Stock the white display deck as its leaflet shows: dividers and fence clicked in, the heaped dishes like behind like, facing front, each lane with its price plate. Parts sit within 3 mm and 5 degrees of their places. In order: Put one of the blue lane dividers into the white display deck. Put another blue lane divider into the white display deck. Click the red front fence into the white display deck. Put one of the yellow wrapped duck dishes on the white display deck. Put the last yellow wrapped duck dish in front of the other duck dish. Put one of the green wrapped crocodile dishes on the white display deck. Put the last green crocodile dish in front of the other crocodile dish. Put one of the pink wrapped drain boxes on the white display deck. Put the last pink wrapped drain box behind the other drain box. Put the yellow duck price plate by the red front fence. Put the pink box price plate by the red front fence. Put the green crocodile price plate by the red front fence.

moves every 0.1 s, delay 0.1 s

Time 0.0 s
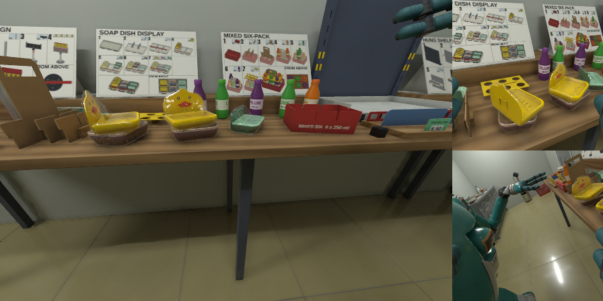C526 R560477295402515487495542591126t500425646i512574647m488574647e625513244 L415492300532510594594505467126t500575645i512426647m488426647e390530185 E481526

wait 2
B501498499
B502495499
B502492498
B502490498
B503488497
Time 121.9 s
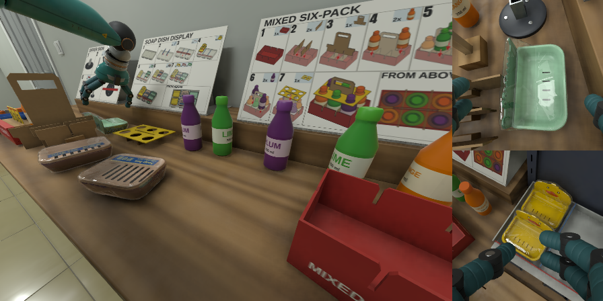C526 R618472251494582556600501509023t500480645i512519646m488520646e617460153 L387526394442579519561527574111t500565645i512436647m488437647e396464314 E530526

L497520501500500500500
L499519500
L500519500
L500518501
L500516501
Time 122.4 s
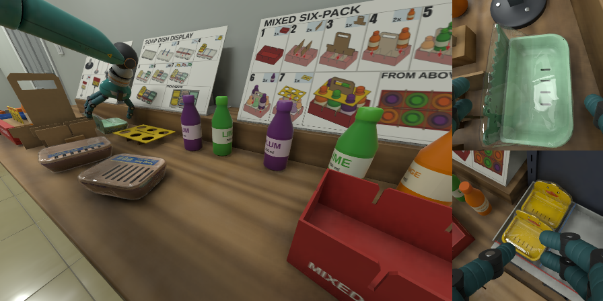C526 R618472251494582556600501509023t500480645i512519646m488520646e617460153 L385537394442579519561527575111t500565645i512436647m488437647e398469316 E530526

L500510500
hold
hold
hold
Lt500493501i500504500m500504500
hold
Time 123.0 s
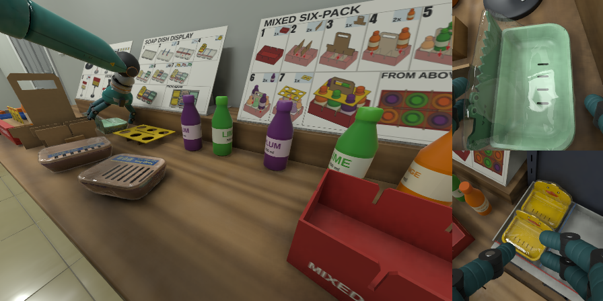C526 R618472251494582556600501509023t500480645i512519646m488520646e617460153 L385540395442579519561527574111t500565645i512436647m488437647e398470316 E530526

Lt500494500i500504500m500504500
Li500504500m500504500
Li500504500m500504500
Li500504500m500504500
Lt500498500i500505500m500504500
Lt500497500i500505500m500504500
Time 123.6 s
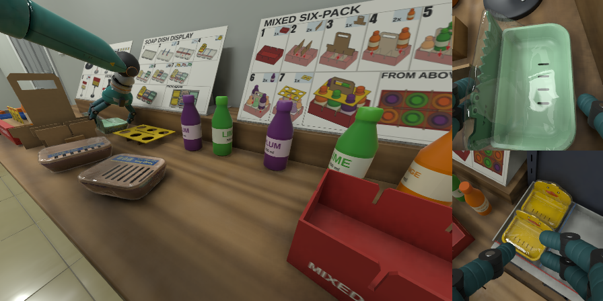C526 R618472251494582556600501509023t500480645i512519646m488520646e617460153 L385540395442579519561527574097t500558645i512443647m488444647e398470316 E530526

Lt500497500i500505500m500504500
Lt500501500i500499500m500504500
Li500499500m500505500
Lm500505500
Lm500505500
Lt500493500i500504500m500503500
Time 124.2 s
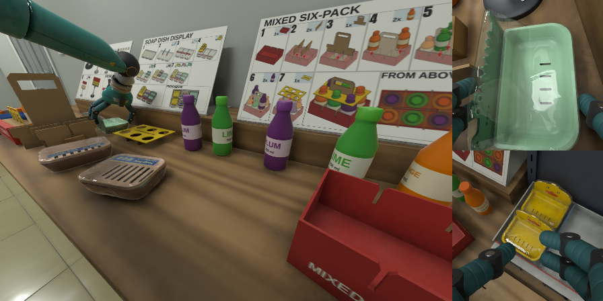C526 R618472251494582556600501509023t500480645i512519646m488520646e617460153 L385540395442579519561527575093t500558645i512445647m488451647e398470316 E530526

Lt500483501i500511501m500509500
Lt500474500i500518501m500515500
Lt500475499i500518500m500518499
Lt500474499i500519500m500520499
L500496500
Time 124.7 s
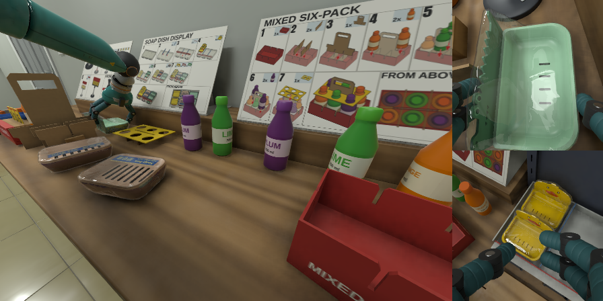C526 R618472251494582556600501509023t500480645i512519646m488520646e617460153 L385540395442579519561527575088t500554646i512447647m488451647e398470316 E530526

L501488501
L502479502
L502473502
L501467501
L500463500
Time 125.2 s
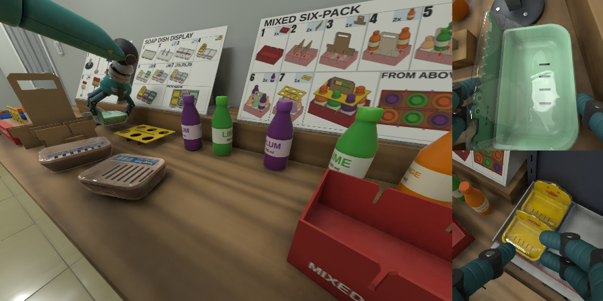C526 R618472251494582556600501509023t500480645i512519646m488520646e617460153 L386528395442579519561527575088t500555646i512447647m488451647e397465315 E530526

L500460500
L500458500
L500459500
L500459500
L500463500
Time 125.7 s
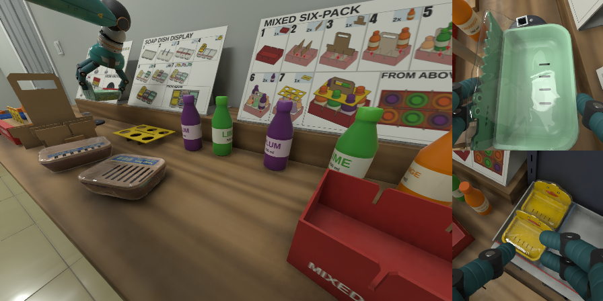C526 R618472251494582556600501509023t500480645i512519646m488520646e617460153 L386506395442579519561527574088t500555646i512447647m488451647e396457313 E530526

L499471500
L499482500
L500492500
hold
hold
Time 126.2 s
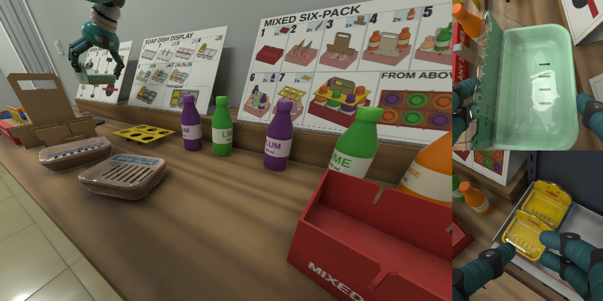C526 R618472251494582556600501509023t500480645i512519646m488520646e617460153 L386497395442579519561527575088t500555646i512447647m488451647e396455313 E530526

hold
B500498500
B500495500
B500491500
B500487500
B500483500
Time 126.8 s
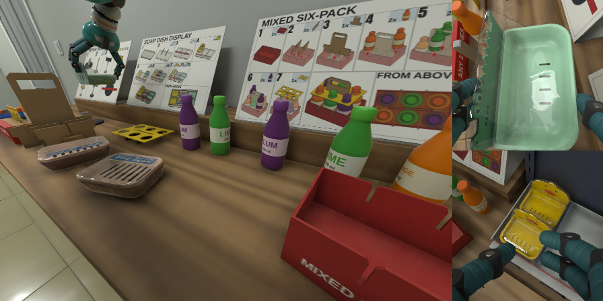C526 R618472251494582556600501509023t500480645i512519646m488520646e617460153 L386498395442579519561527574088t500555646i512447647m488451647e397455313 E530526

B500479499
B500476499
B500474500
B500471500
B500469500
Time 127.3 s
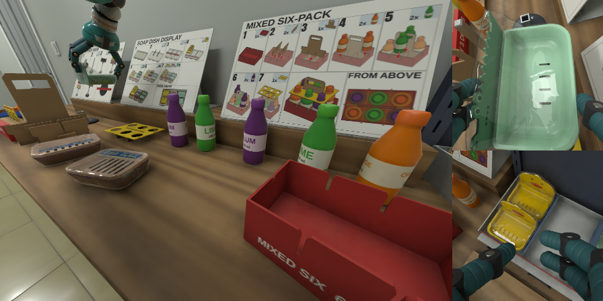C526 R618472251494582556600501509023t500480645i512519646m488520646e617460153 L386498395442579519561527574088t500555646i512447647m488451647e397455313 E530526

B501467499
B501465499
B500463499
B500462500
B500462500
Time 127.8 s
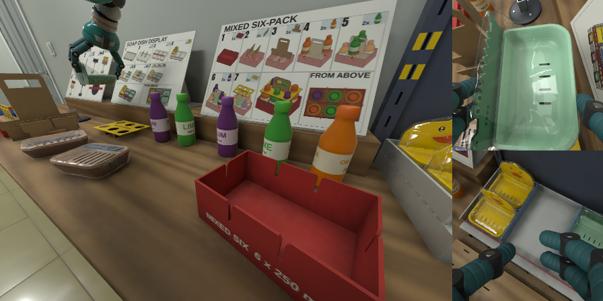C526 R618472251494582556600501509023t500480645i512519646m488520646e617460153 L386498395442579519561527574088t500555646i512447647m488451647e397455313 E530526

B500462500
B500462499
B500462499
B500463499
B501464500
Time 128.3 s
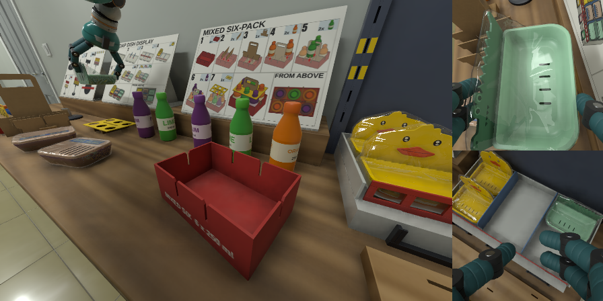C526 R618472251494582556600501509023t500480645i512519646m488520646e617460153 L386498395442579519561527575088t500555646i512447647m488451647e396455313 E530526

B501466500
B500468500
B500470499
B500473499
B500476500
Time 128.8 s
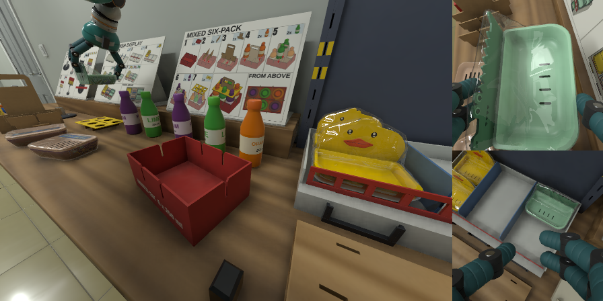C526 R618472251494582556600501509023t500480645i512519646m488520646e617460153 L386497395442579519561527575088t500555646i512447647m488451647e396455313 E530526

B500479500
B500483500
B500486499
B500490500
B500493500
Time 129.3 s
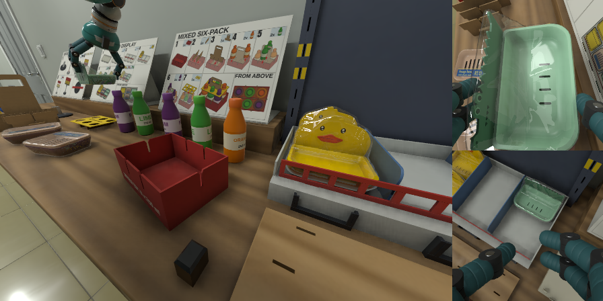C526 R618472251494582556600501509023t500480645i512519646m488520646e617460153 L386497395442579519561527575088t500555646i512447647m488451647e396455313 E530526

hold
hold
hold
hold
hold
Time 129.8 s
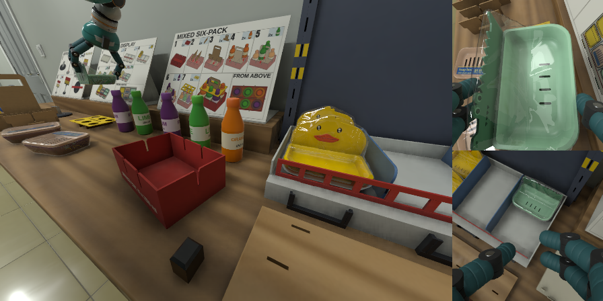C526 R618472251494582556600501509023t500480645i512519646m488520646e617460153 L386498395442579519561527574088t500555646i512447647m488451647e397455313 E530526

hold
E493500
E471500
E439500
E407500
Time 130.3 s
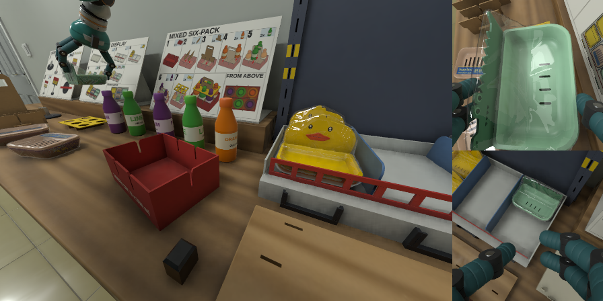C526 R614472263488582555598501519023t500480645i512519646m488520646e624460165 L369498383440579513553527580088t500555646i512447647m488451647e388455302 E524526

E389500
E388500
E407500
E439500
hold
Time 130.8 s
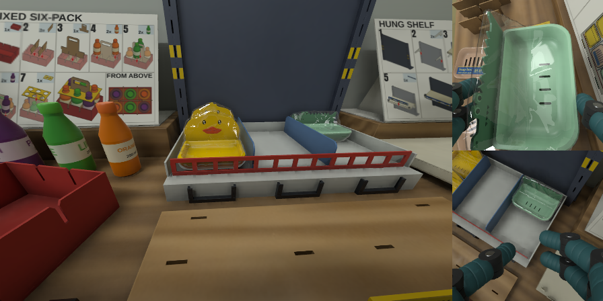C526 R579472317462582542575501566023t500480645i512519646m488520646e637460237 L307498297442579481505527596088t500555646i512447647m488451647e364455237 E494526

hold
hold
hold
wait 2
L514500502500505500500
L530500505500510500500
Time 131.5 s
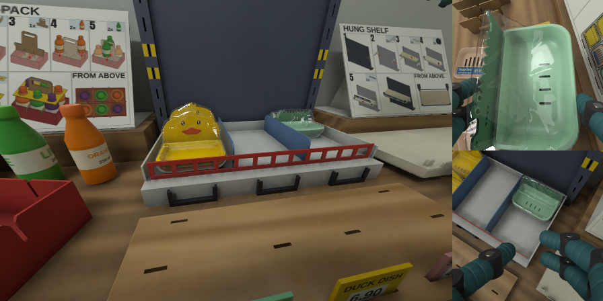C526 R575472320460582540572501569023t500480645i512519646m488520646e636460243 L305498289442579479502527596088t500555646i512447647m488451647e363454230 E491526

L542499506500514500500
L549499507500516500500
L553500508500517500500
L554500509500518500500
L554500509500518500500
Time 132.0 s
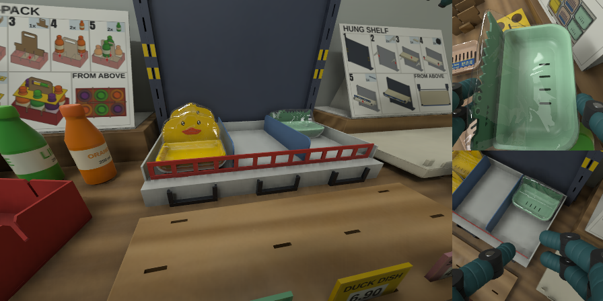C526 R575472320460582540572501569023t500480645i512519646m488520646e636460243 L330498293438578496529527592088t500555646i512447647m488451647e362450220 E491526

L553499509500518499500
L553500509500518499500
L553500509500518500500
L554500509500518500500
L553499509500518499500
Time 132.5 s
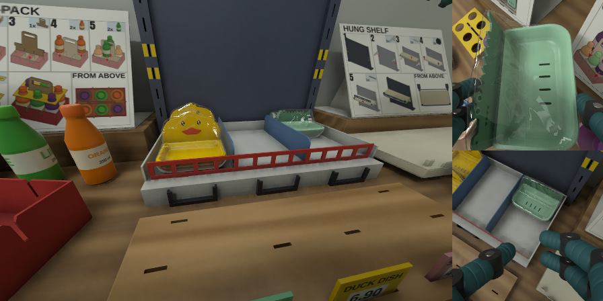C526 R575472320460582540572501569023t500480645i512519646m488520646e636460243 L359498298440578518558527577088t500555646i512447647m488451647e362450221 E491526

L553499509500517499500e503500515
L552500508500517500500
L552500509500518500500
L552500509500518500500
L553500509500518500500
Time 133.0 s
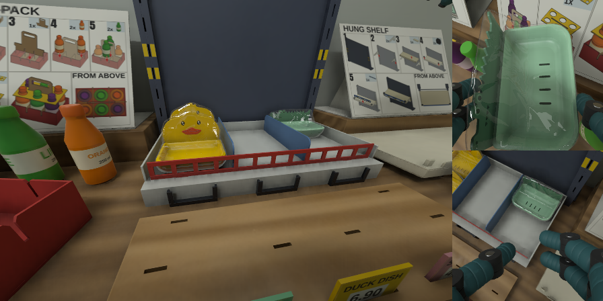C526 R575472320460582540572501569023t500480645i512519646m488520646e636460243 L388497304450578536580527553088t500555646i512447647m488451647e364452232 E491526

L553500509500518500500
L552500509500518499500
L552500509500518499500e513505530
L552500509500518500500e516504532
L552500508500518500500e518505532
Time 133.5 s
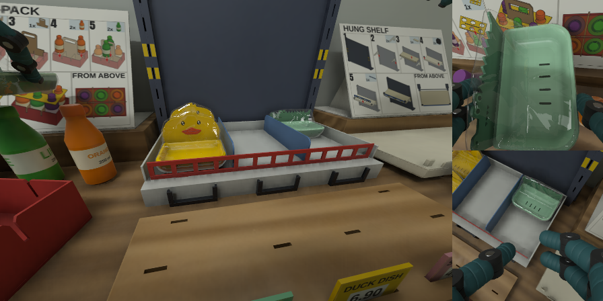C526 R575472320460582540572501569023t500480645i512519646m488520646e636460243 L417497309465578551594527524088t500555646i512447647m488451647e371455249 E491526

L552500509500518500500e520506532
L552499509500518500500e522505531
L552500509500518499500e523505529
L552500509501518499500e524504527
L552500509500518500500
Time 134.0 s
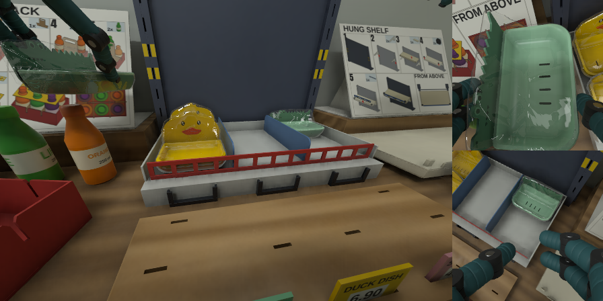C526 R575472320460583540572501569023t500480645i512519646m488520646e636460243 L446497314484579560596526491088t500555646i512447647m488451647e384458265 E491526

L552498510500518500500
L552500510500518499500
L552500509501518499500
L552500509501518499500
L552499510501518500500
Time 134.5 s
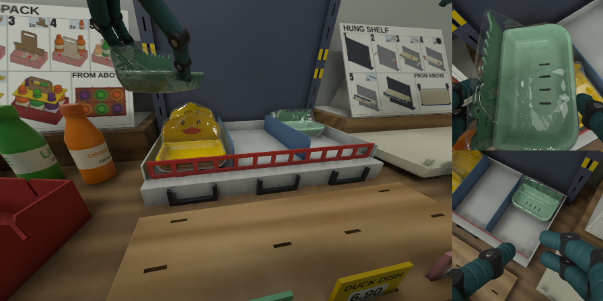C526 R575472320460582540572501569023t500480645i512519646m488520646e636460243 L475497319505578562588526460088t500555646i512447647m488451647e400460278 E491526

L552500510500518500500
L552500509500518499500
L551499509500518499500
L551499510500518499500
L552500510501519499500
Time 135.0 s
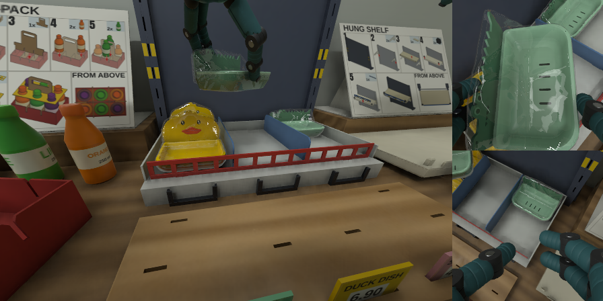C526 R575472320460582540572501569023t500480645i512519646m488520646e636460243 L504497324526578556569526433088t500555646i512447647m488451647e417462286 E491526

L552500510501519499500
L552499510500518500500
L551500510500518500500
L547505510501518499500
L542511509501518499500
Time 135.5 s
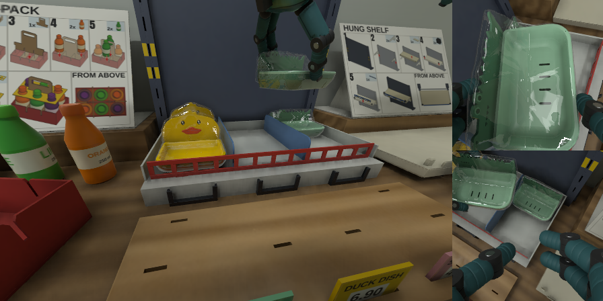C526 R575472320460582540572501569023t500480645i512519646m488520646e636460243 L533497329543578544542526413088t500555646i512447647m488451647e436463289 E491526

L531516507500516499500
L521519505500514499500
L513523504500511499500
L509526503500509499500
L505526501500506500500
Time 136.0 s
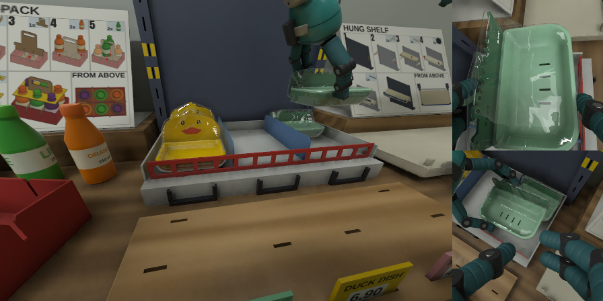C526 R575472320460582540572501569023t500480645i512519646m488520646e636460243 L546507332554578531519525405088t500555646i512447647m488451647e445471289 E491526

L502523500
L500514500
hold
L500500500
hold
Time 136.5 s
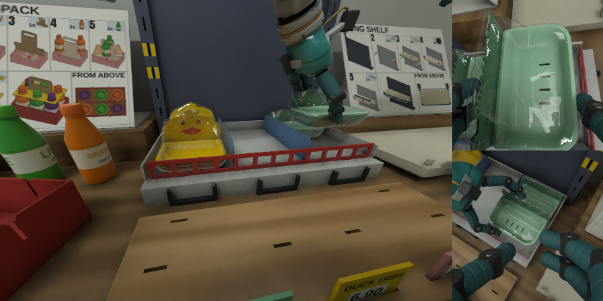C526 R575472320460582540572501569023t500480645i512519646m488520646e636460243 L547515332555578529515525404088t500555646i512447647m488451647e445475289 E491526

L500501500
L500507500500499499500
L500515500
L500521500
L500524500
L500524500
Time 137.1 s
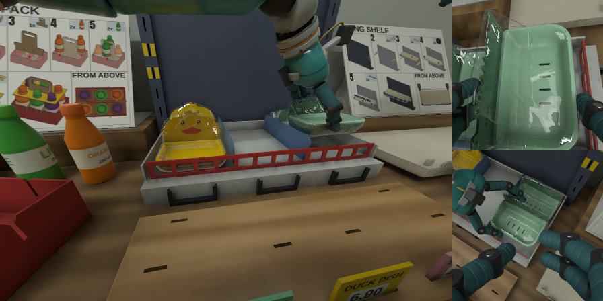C526 R575472320460582540572501569023t500480645i512519646m488520646e636460243 L547522332556577530516525405088t500555646i512447647m488451647e445479288 E491526

L499520500
L499515500
L500511500
L501506500
hold
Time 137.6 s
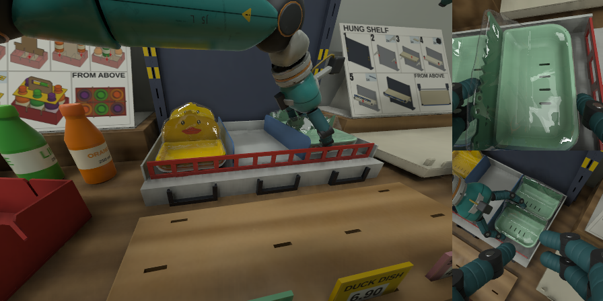C526 R575472320460582540572501569023t500480645i512519646m488520646e636460243 L547531332556577530516525405088t500555646i512447647m488451647e445483287 E491526

hold
Lt500487500i500509500m500510500
Lt500501500i500501500m500501500
Lt500502500i500499500m500499500
Lt500503500i500498500m500497500
Lt500503500i500497500m500497500
hold
Lt500503500
